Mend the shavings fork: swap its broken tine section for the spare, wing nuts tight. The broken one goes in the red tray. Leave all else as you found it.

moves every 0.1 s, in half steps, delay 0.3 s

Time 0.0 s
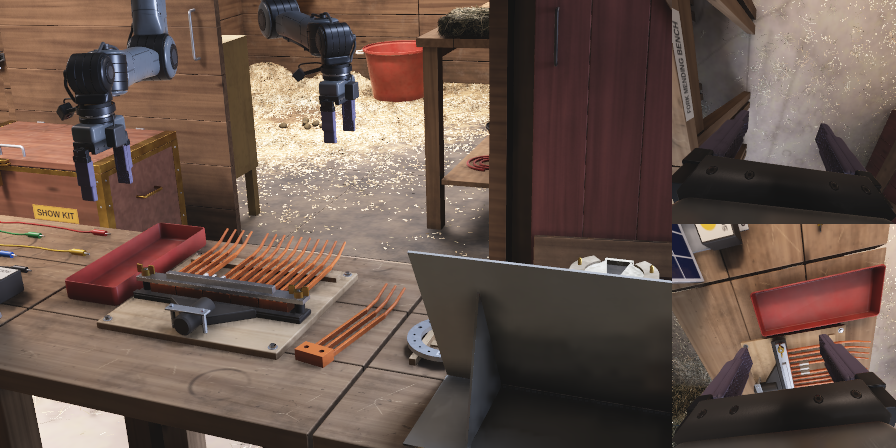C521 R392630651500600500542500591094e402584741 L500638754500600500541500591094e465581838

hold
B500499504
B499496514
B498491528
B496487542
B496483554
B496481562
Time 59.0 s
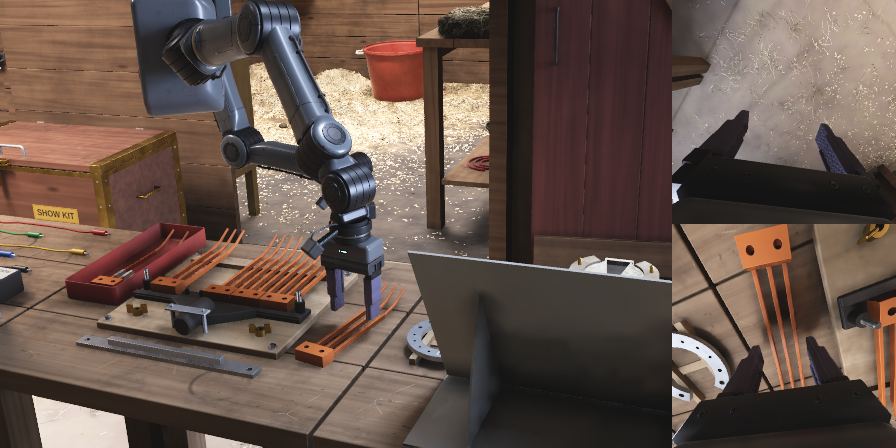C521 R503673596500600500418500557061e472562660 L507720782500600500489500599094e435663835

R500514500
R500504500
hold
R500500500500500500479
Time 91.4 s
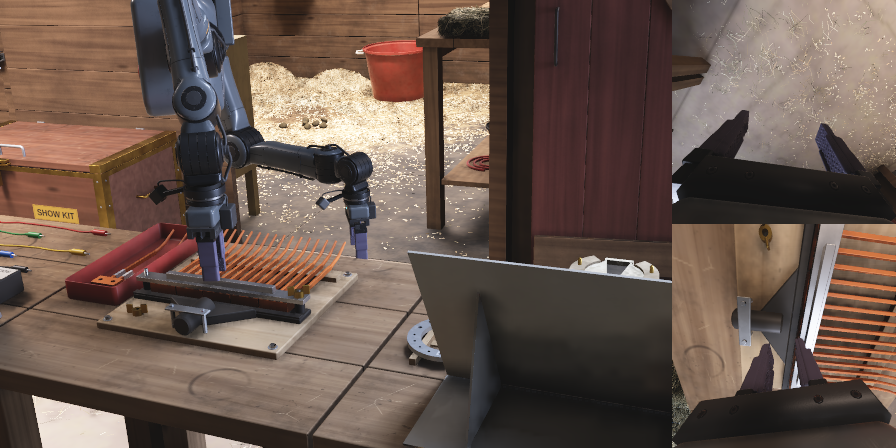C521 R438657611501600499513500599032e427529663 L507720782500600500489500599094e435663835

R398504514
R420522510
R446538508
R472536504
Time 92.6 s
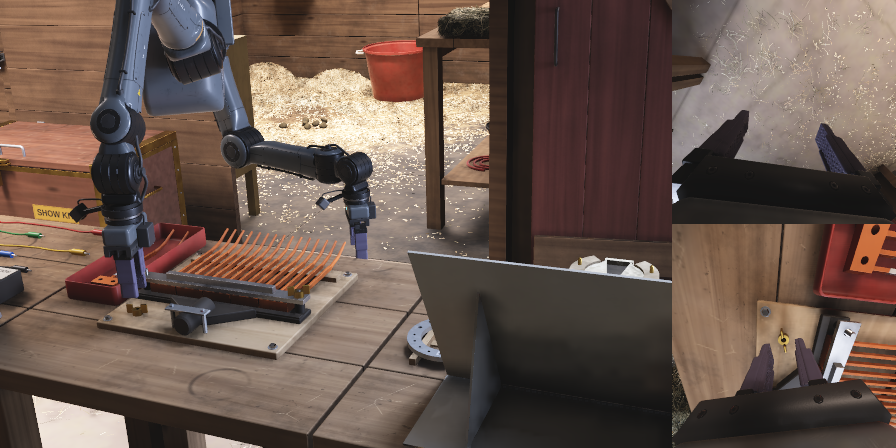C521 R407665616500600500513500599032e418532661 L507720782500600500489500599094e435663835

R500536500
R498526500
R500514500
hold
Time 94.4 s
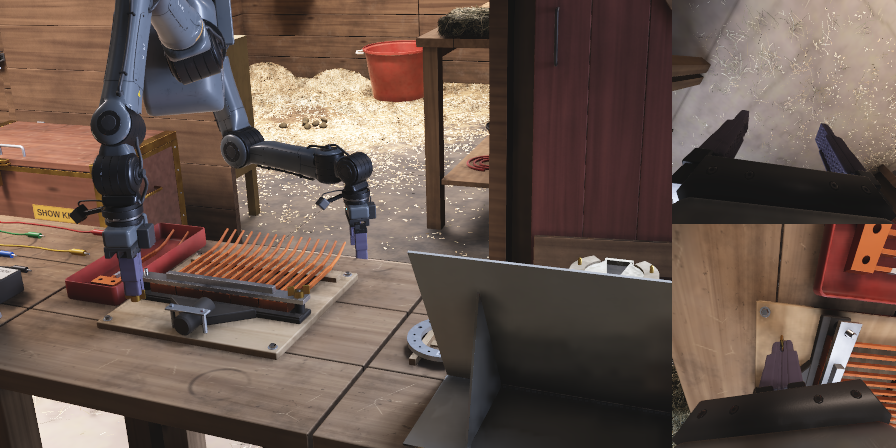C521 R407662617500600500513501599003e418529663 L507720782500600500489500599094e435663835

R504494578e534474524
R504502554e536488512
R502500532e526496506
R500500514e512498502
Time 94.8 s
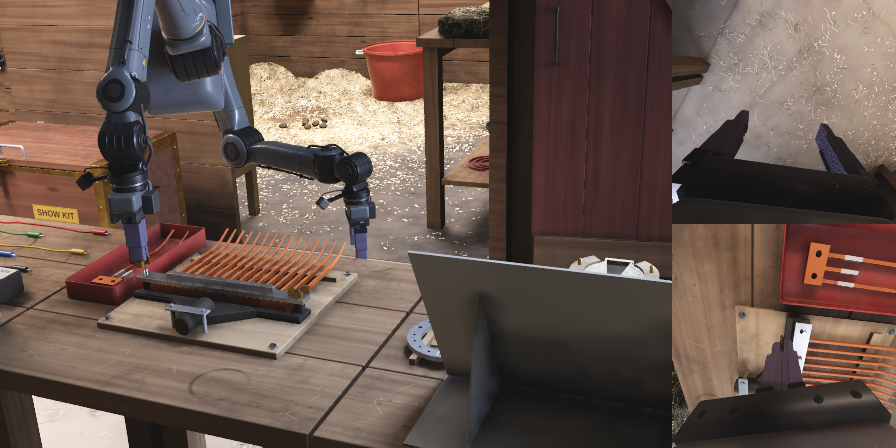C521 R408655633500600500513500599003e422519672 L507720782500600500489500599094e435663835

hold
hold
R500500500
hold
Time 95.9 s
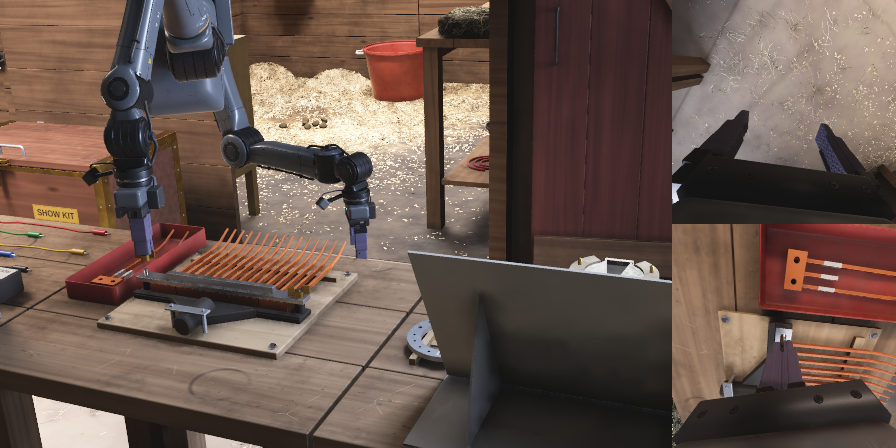C521 R408658638500600500513500599003e428522670 L507720782500600500489500599094e435663835

R500512500
hold
hold
R500502500500544500500
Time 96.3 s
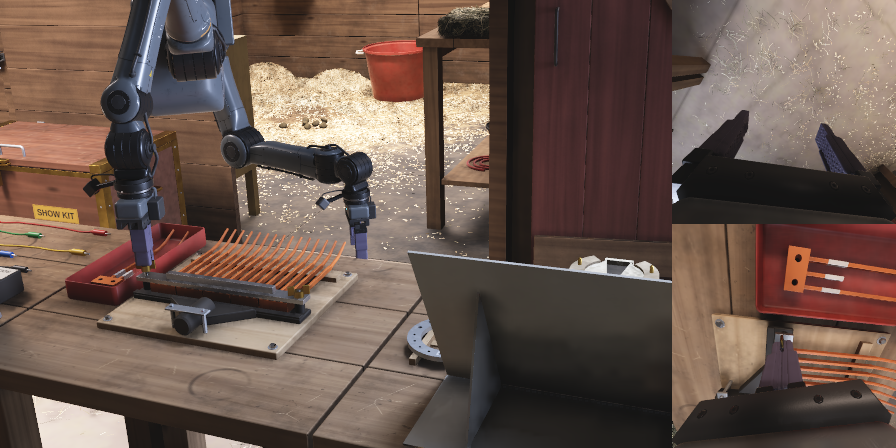C521 R408662638500600500513500599003e429524667 L507720782500600500489500599094e435663835

R500502500500588500500
R500502500500604500500
R500502500500598500537
R500502500500560500500
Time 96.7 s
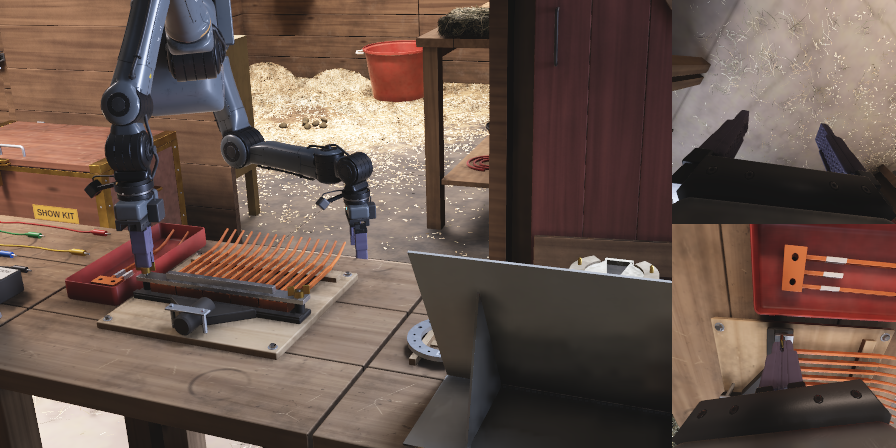C521 R408662638500600500536500593003e426524668 L507720782500600500489500599094e435663835

R500502500500522500500
hold
hold
hold
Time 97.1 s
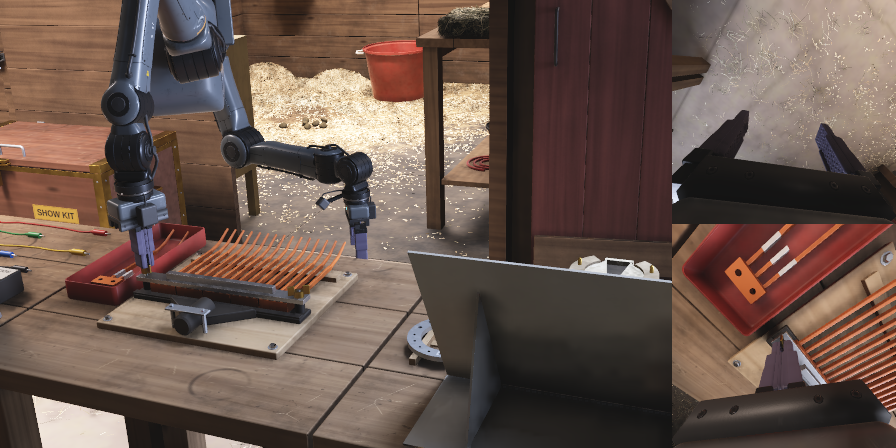C521 R408662638500600500580500560003e421523669 L507720782500600500489500599094e435663835

hold
hold
R500500504
R494498526500494500500e514494504
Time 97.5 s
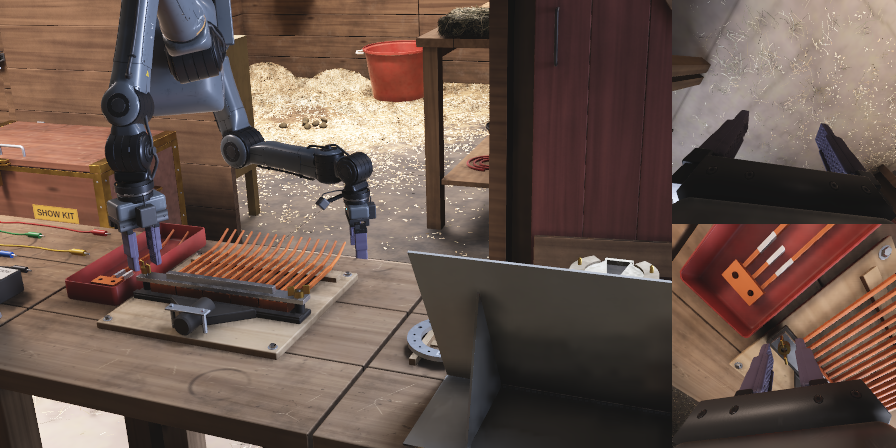C521 R408662638500600500580500560040e421523668 L507720782500600500489500599094e435663835

R490496550500490500500e534492506
R508498552500488498500e536492508
R530500540500488500500
R544500510500488500500
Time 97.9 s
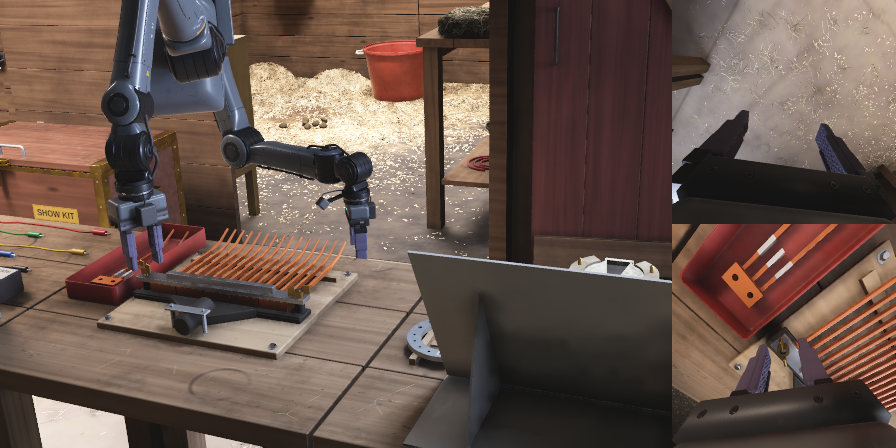C521 R407662642500600500579500562040e424522669 L507720782500600500489500599094e435663835

R548500484500486498500
R544500464500486498500
R534500454500488500500
R502500454500488500500
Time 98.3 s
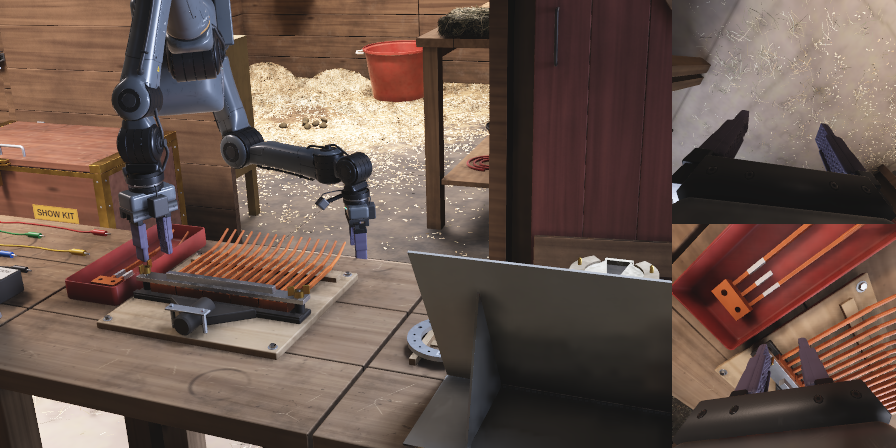C521 R413662647500600500573500569040e429521670 L507720782500600500489500599094e435663835

R472500460500486500500
R454500484500486500500
R446500510498488500500
R448500532498488500500
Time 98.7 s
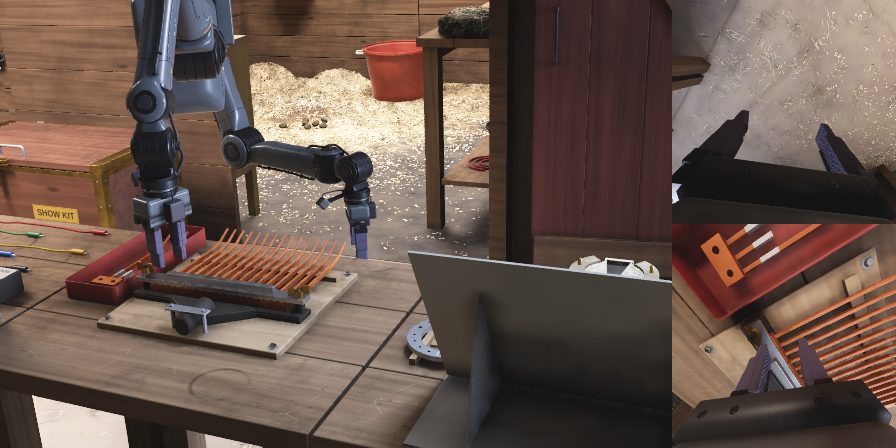C521 R417662638500600500566500576040e430523668 L508720782500600500489500599094e435663835

R454502546500488502500
R484502550500488500500
R518500546500488500500
R540500524502488500500
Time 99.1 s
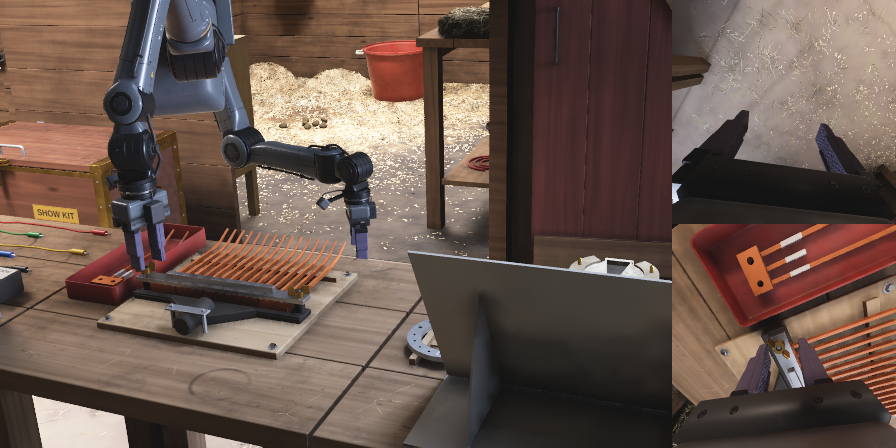C521 R406662641500600500558500582040e427523668 L507720781500600500489500599094e435663835

R552502498502488500500
R552502478502488500500
R546500466500488498500e522504496
R516500456500488500500e512510490
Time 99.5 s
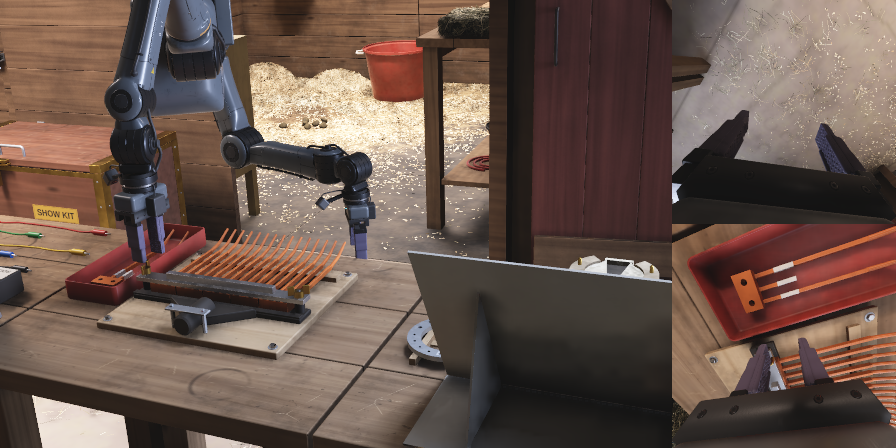C521 R410662648500600500550500587041e430522670 L507720782500600500489500599094e435663835

R484500454500486500500e498514486
R460500472498486498500
R446500496498488500500
R440500516500488500500
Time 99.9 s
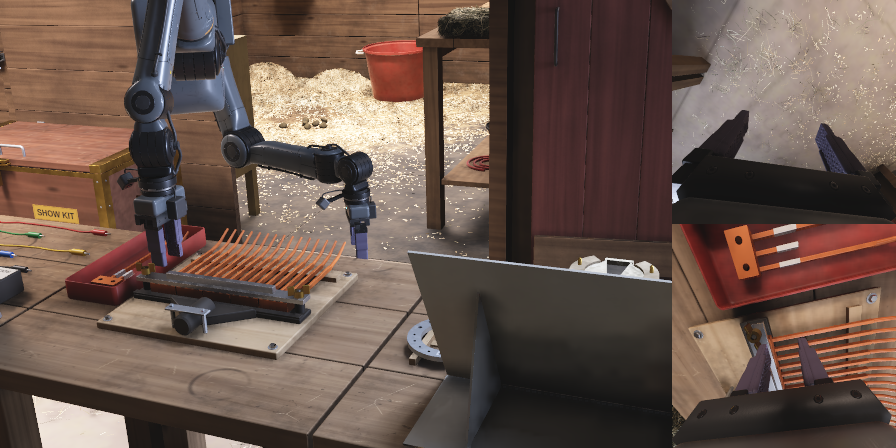C521 R416662641500600501542499591040e433524668 L508720782500600500489500599094e435663835

R444500530500488500500
R474500544500488500500
R504500550500488500500
R532500534500488500500
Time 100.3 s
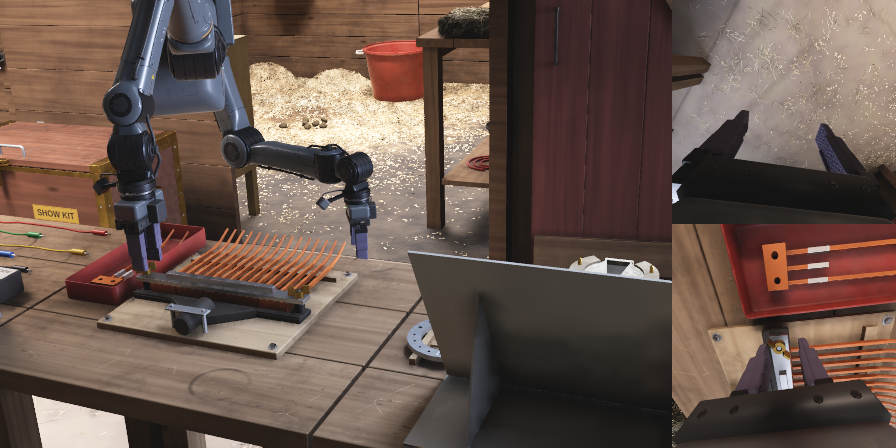C521 R405662641500600500532500595040e429525666 L507720781500600500489500599094e435663835

R550502512500488500500
R556502492502488500500
R554500480502486500500
R528500462500486500500
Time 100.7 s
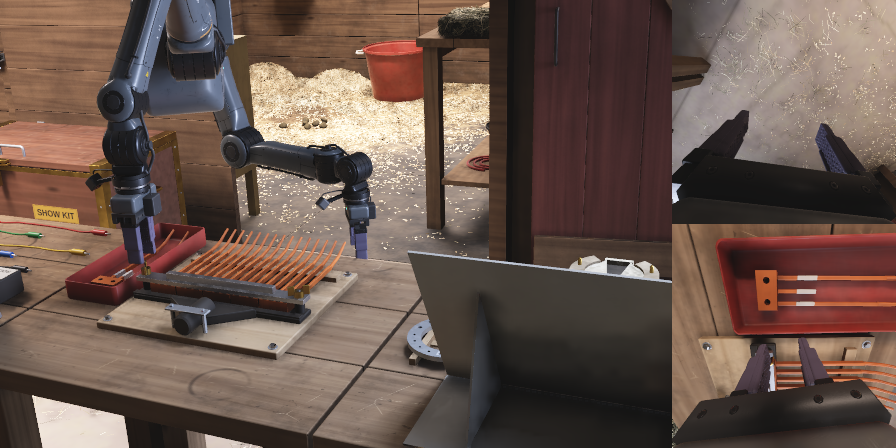C521 R407662648500600500523500597041e432523669 L507720782500600500489500599094e435663835

R498500452498488500500
R468500464500488500500
R448500480500488500500
R440500498498488500500
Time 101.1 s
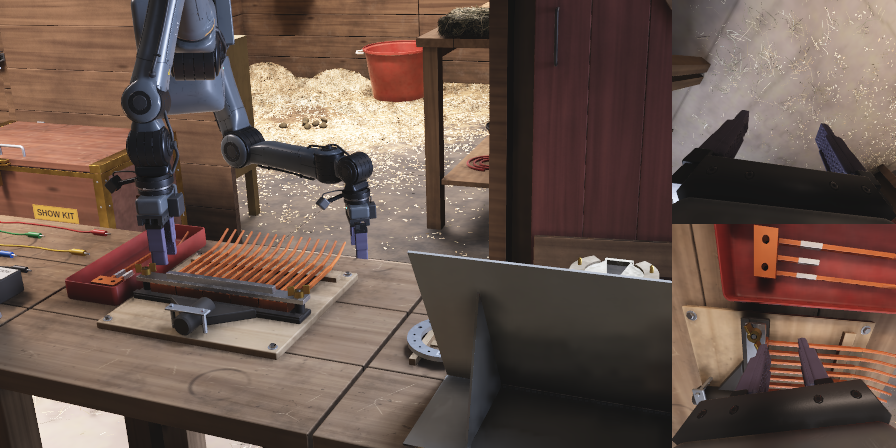C521 R415663643500600500514500599040e434524668 L508720782500600500489500599094e435663835

R438500512498488500500e492512490
R460502534500488500500e500506496
R488500548500488502500
R520500540500488500500
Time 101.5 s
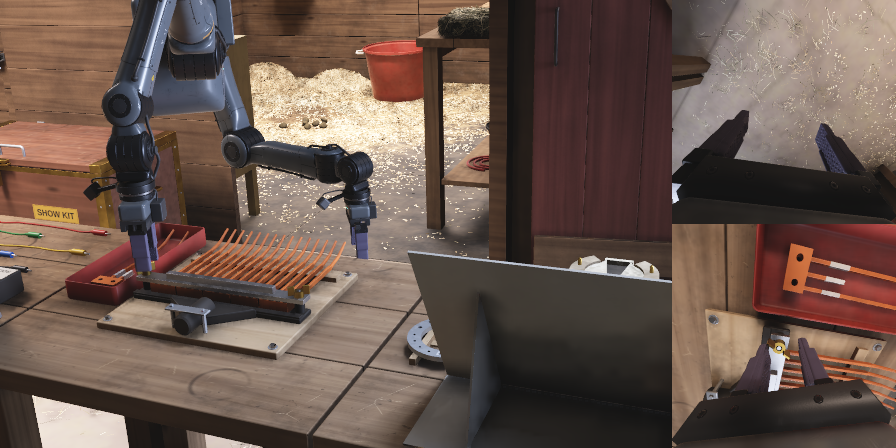C521 R405663640500600500504500600040e431526665 L507720782500600500489500599094e435663835

R544502526502488500500
R554502510502488500500
R558500498500486500500
R538500472500486500500
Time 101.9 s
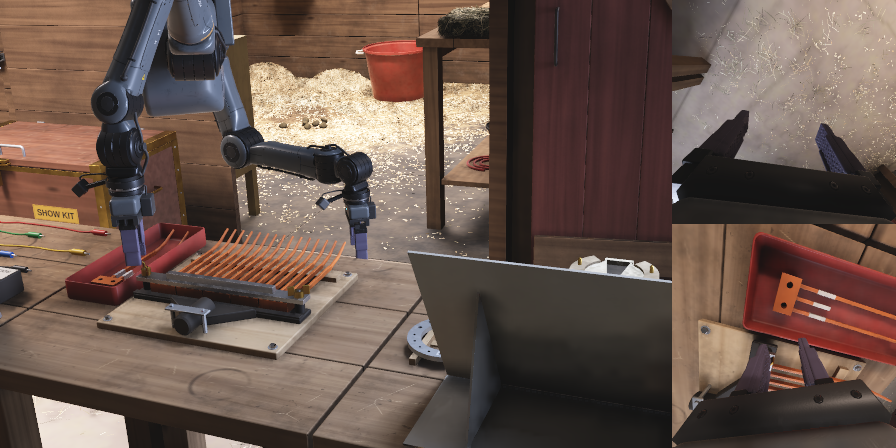C521 R404663647500600499495501600041e434525667 L507720782500600500489500599094e435663835

R512500454500488500500
R482500454500488498500
R456500466500488498500
R440500486498488500500
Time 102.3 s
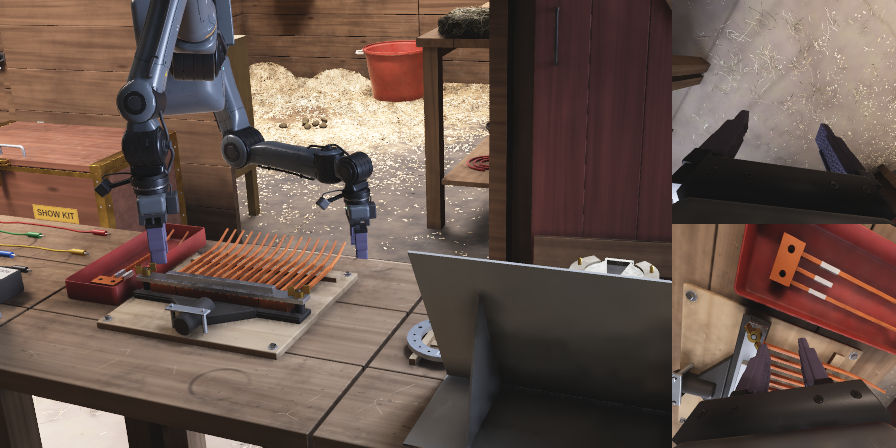C521 R413663645499600500485500599040e437525668 L508720782500600500489500599094e435663836

R440500498498488502500
R480500498
R522500492500498500500
R534500490
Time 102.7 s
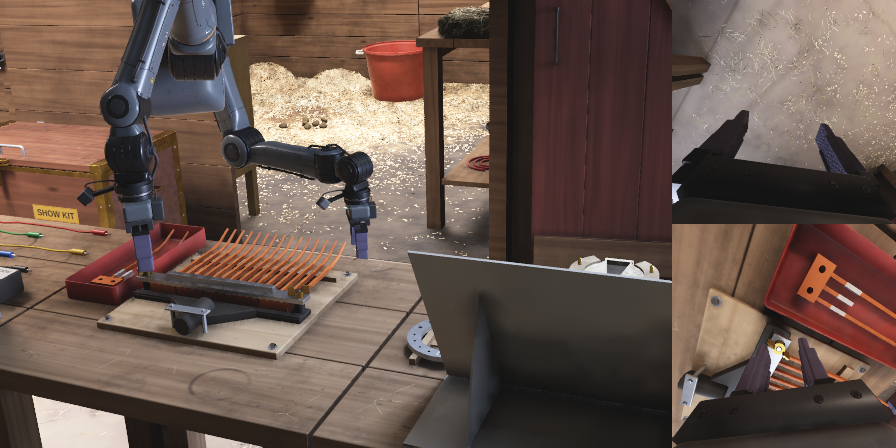C521 R404663639500600500476500597040e433528664 L507720782500600500489500599094e435663835

R526500492
hold
hold
R500500500
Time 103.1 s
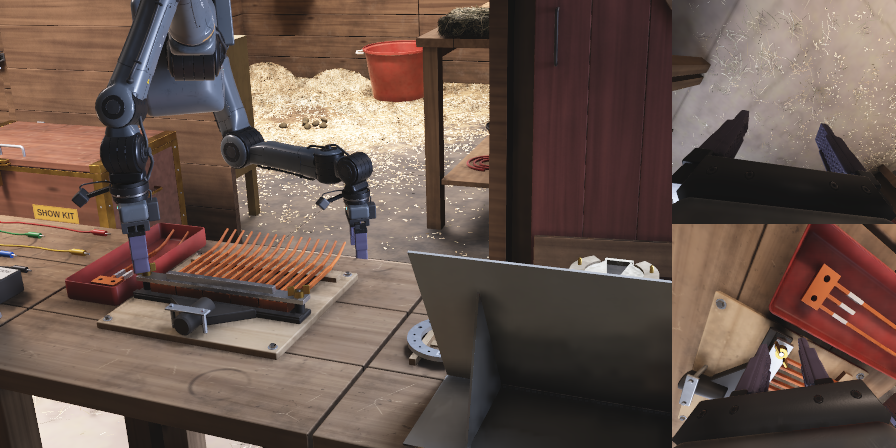C521 R407663638500600500473500596040e435527665 L508720782500600500489500599094e435663835

hold
R500500500500500500460
R500500500
hold
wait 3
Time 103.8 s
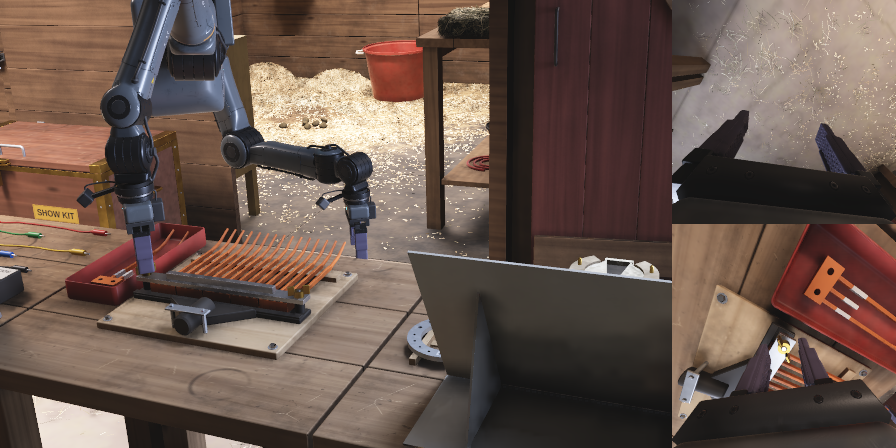C521 R408663638500600500473500596040e435527665 L507720782500600500489500599094e435663835

hold
hold
R500500500500506500500
R500500500500534500500
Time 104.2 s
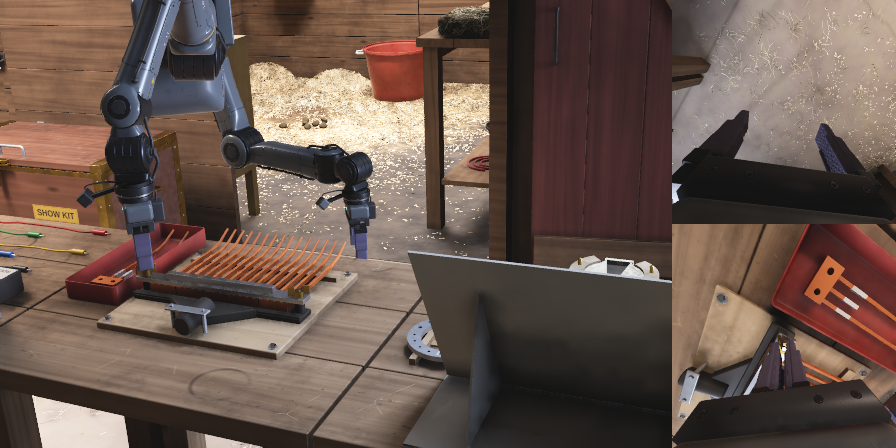C521 R408663638500600500473500596004e435527665 L507720782500600500489500599094e435663835

R500500500500564500500e486496500
R500500500500578500500
R500500500500580500500
R500500500500580500500
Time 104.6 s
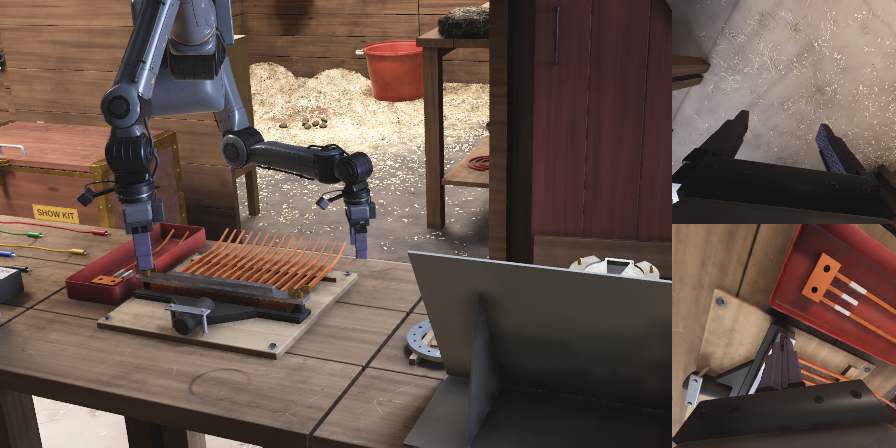C521 R408663638500600500492500600003e433526665 L507720782500600500489500599094e435663835

R500500500500574500500
R500500500500548500500
R500500500500520500500
hold
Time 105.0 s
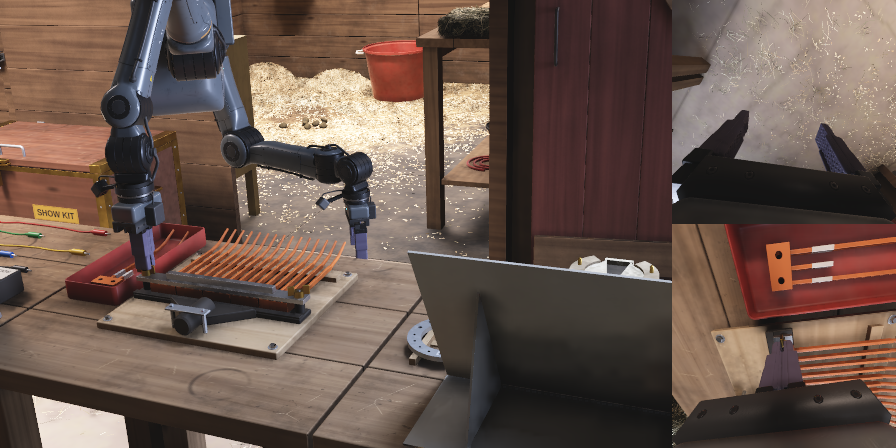C521 R408663638500600500548500588003e428525666 L507720782500600500489500599094e435663835

hold
R500500500500506500523
hold
hold
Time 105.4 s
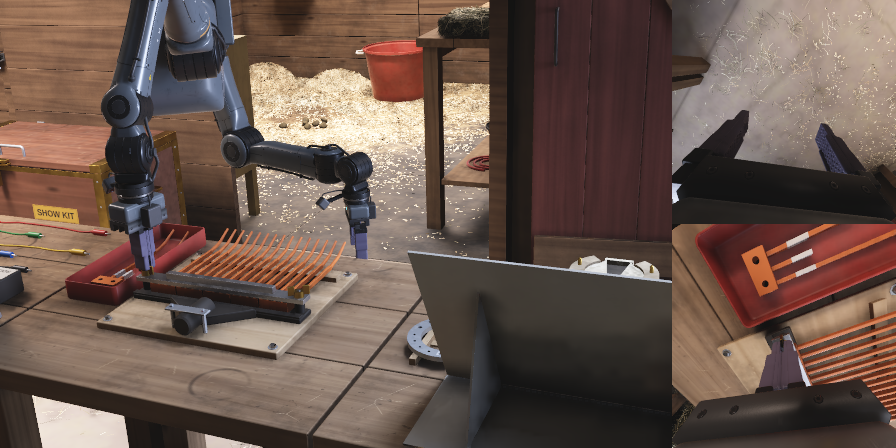C521 R408663638500600500559500581003e427525666 L507720782500600500489500599094e435663835

hold
hold
hold
hold
hold
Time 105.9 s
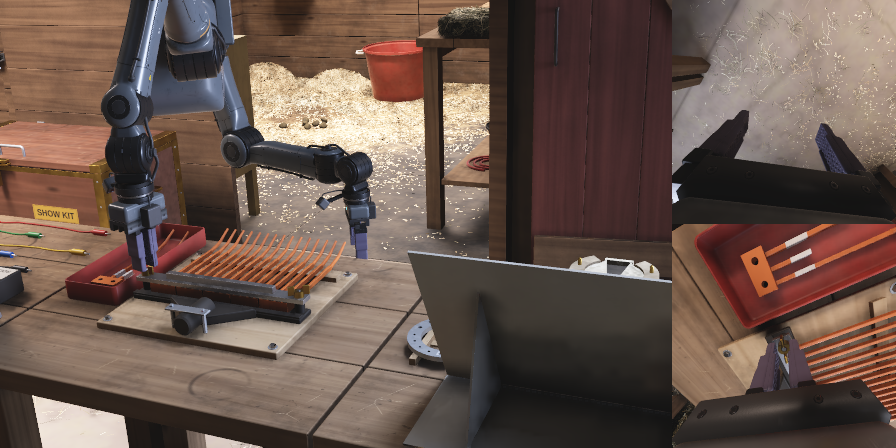C521 R408663638500600500560500580026e427525666 L507720782500600500489500599094e435663835

R500492500
R500478500
R514470494500496500500
R538476482500488500500
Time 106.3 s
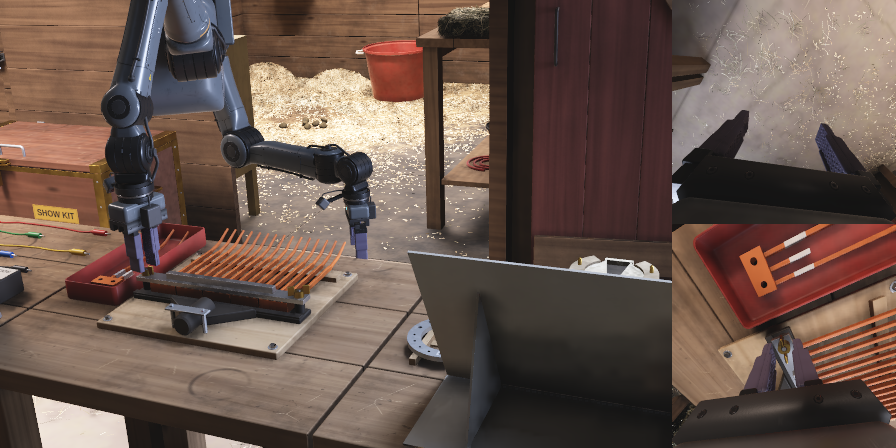C521 R408662638500600500561500579026e427524667 L507720782500600500489500599094e435663835

R562484472500480500500e532494510
R582492464500474500500e538502502
R592498460500472500500e534508496
R594500458500472500500e532512494
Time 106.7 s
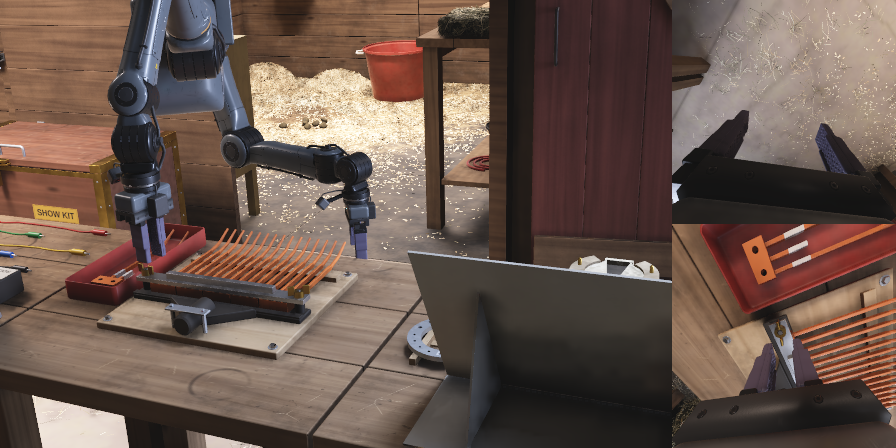C521 R415657634500600500554500584026e431521670 L507720782500600500489500599094e435663835

R592500458500472500500e534516492
R592500458500472500500e534518490
R592500458500472500500e532520490
R592500458500472500500e534522488
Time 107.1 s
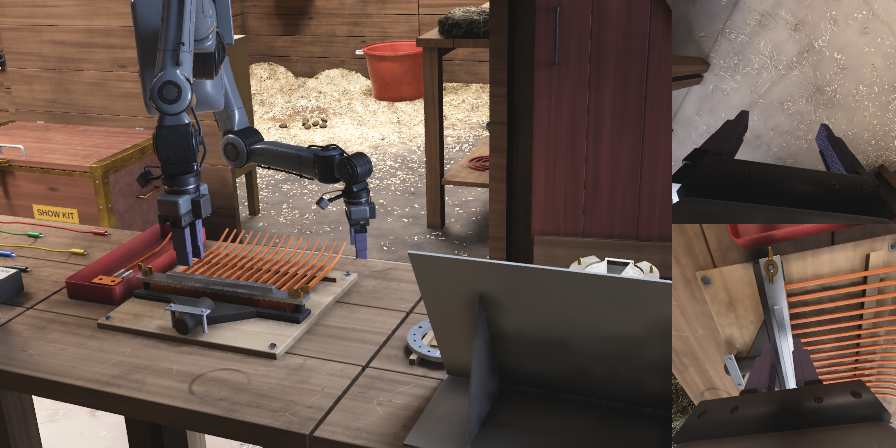C521 R436657625500600500534500594026e439523669 L507720782500600500489500599094e435663836

R594500458500472498500e534526488
R594500458500472498500e536528488
R592502460500472500500
R590500460498472500500
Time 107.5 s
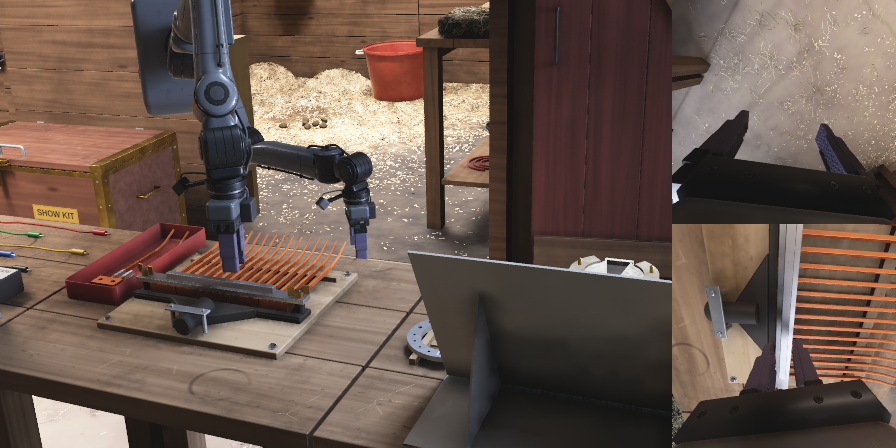C521 R457657615500600500513500599026e447528667 L507720782500600500489500599094e435663836

R576508466498476500500
R552522476500484500500
R528528488500492498500
R510526496
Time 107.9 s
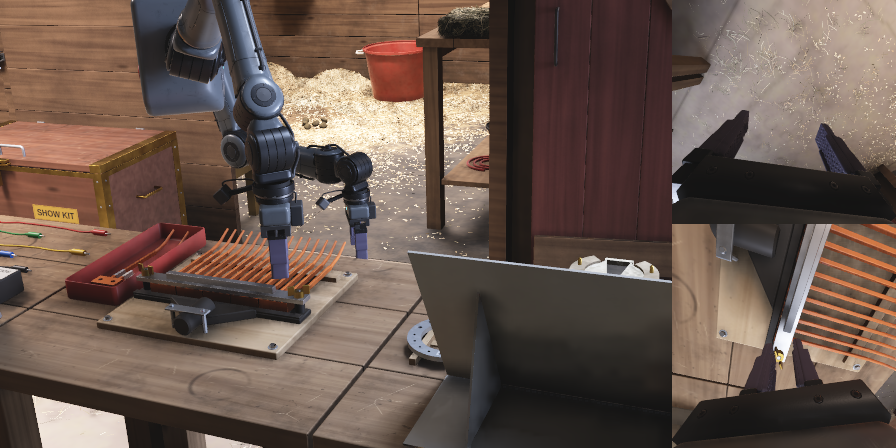C521 R476658606499600500492500600026e454536664 L507720782500600500489500599094e435663836

R502518498
hold
hold
hold
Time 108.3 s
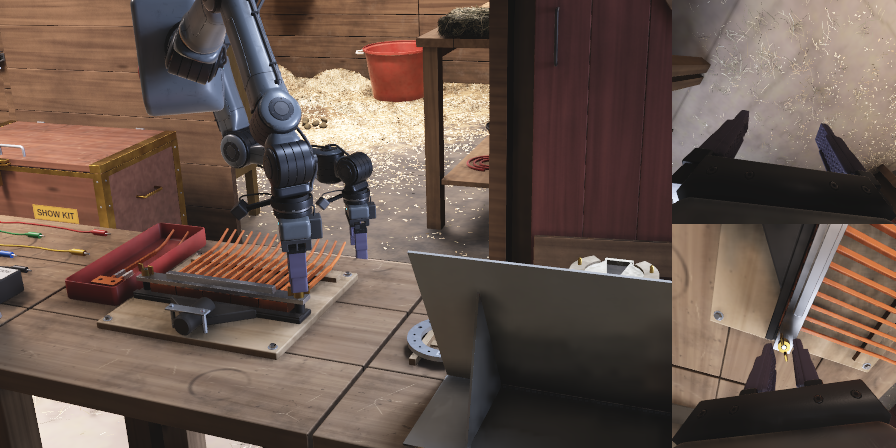C521 R480663604500600500489500599026e456541661 L507720782500600500489500599094e435663835

hold
R498500500500500500474
hold
hold
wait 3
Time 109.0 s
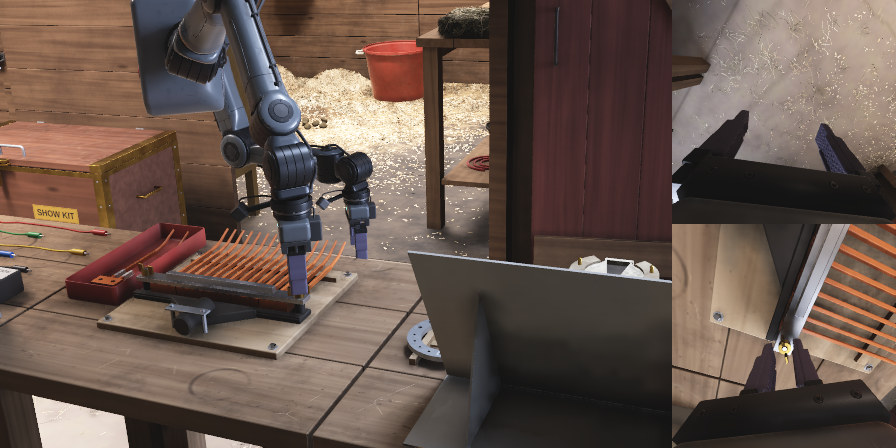C521 R480663604500600500489500599023e456541661 L507720782500600500489500599094e435663835

R502500500500524500500
R502500498500566500500e484500494
R502500498500594500500
R500500498500604500500
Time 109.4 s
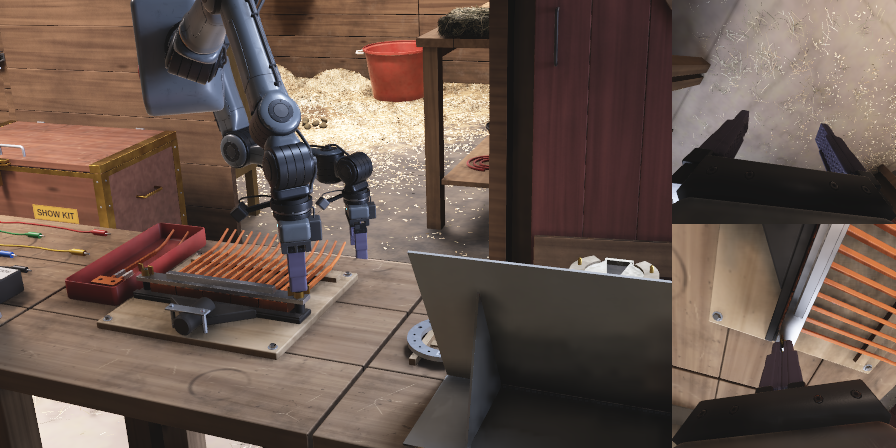C521 R480663605500600500491500600003e455541661 L507720782500600500489500599094e435663835

R502500500500582500500
R502500500500540500500
R502500500500514500500
hold
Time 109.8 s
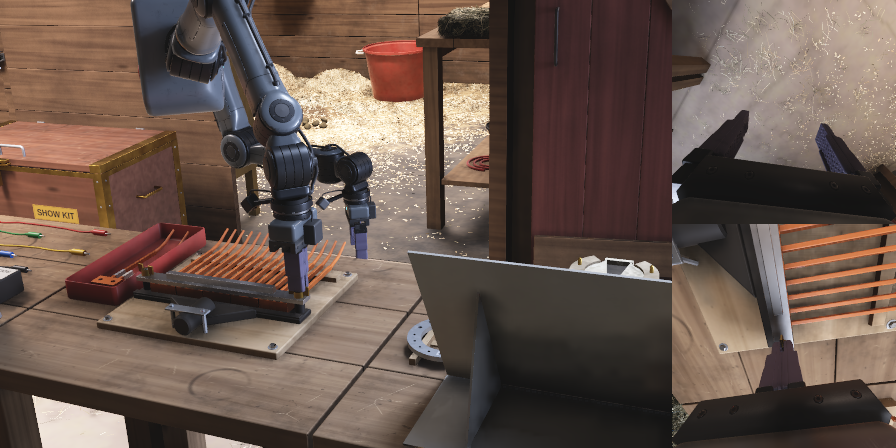C521 R480663605500600500553500585003e449542658 L507720782500600500489500599094e435663835

hold
R502500498500504500523
hold
hold
